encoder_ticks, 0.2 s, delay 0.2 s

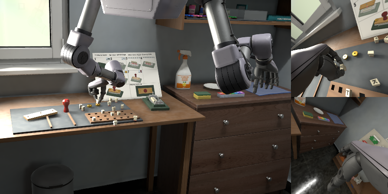R joints -19 28 129 16 -71 18, 384 -348 1072, 0 0 -100, 100 0 0, 96, tips 15 -12 123, 26 105 124, 5 106 125, -16 106 122, -40 102 103. L joints -26 7 93 -36 -74 108, 220 434 876, 1 8 -100, 5 -100 -7, 4, tips 15 -33 124, 22 -61 125, 5 -44 63, -12 -42 56, -27 -39 52. Torso joints 668. Base. Camera -994 -750 1413, 78 56 -29, 60 -80 6
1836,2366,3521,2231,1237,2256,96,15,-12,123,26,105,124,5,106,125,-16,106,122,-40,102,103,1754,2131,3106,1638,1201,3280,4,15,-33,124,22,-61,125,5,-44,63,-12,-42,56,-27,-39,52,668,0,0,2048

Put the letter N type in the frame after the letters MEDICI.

1836,2367,3521,2233,1237,2257,96,15,-12,123,26,105,124,5,106,125,-16,106,122,-40,102,103,1805,2118,3074,1586,1452,3009,0,17,-43,121,21,-51,122,5,-45,63,-12,-43,56,-27,-40,51,668,0,0,2048
